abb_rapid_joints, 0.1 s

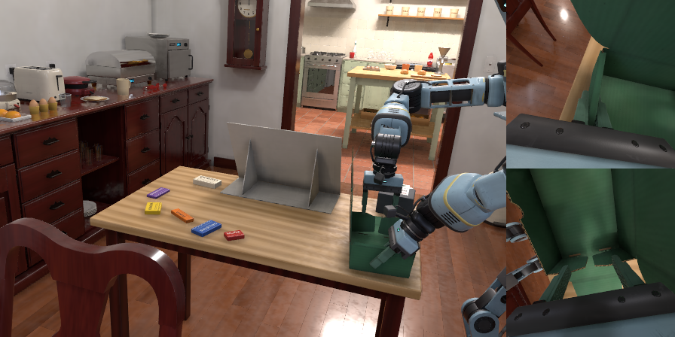R joints 102 21 -108 90 83 -69 -8, 473 -77 86, -1 1 -100, 98 -18 -1, 75. L joints 98 31 -122 101 24 -52 97, 525 138 33, 59 -10 -80, -19 -98 -2, 9. Torso joints 459. Base. Camera 846 1183 619, 1 -95 -32, -100 -3 5
T_ROB_R: MoveAbsJ [102.0,20.7,-107.7,90.4,82.8,-69.4,-7.7], vmax, fine, tool0;
T_ROB_R: g_MoveTo 75.2;
T_ROB_L: MoveAbsJ [97.8,30.6,-121.7,101.5,23.9,-52.4,96.6], vmax, fine, tool0;
T_ROB_L: g_MoveTo 8.7;
Set_torso [459.3];
Set_base [0.0,0.0,0.0];

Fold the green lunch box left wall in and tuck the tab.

T_ROB_R: MoveAbsJ [102.2,20.7,-107.6,90.3,83.0,-69.6,-8.0], vmax, fine, tool0;
T_ROB_L: MoveAbsJ [95.6,28.9,-121.9,99.6,20.6,-54.8,98.7], vmax, fine, tool0;
T_ROB_L: g_MoveTo 23.7;
Set_torso [458.2];
Set_base [0.0,-0.2,0.0];
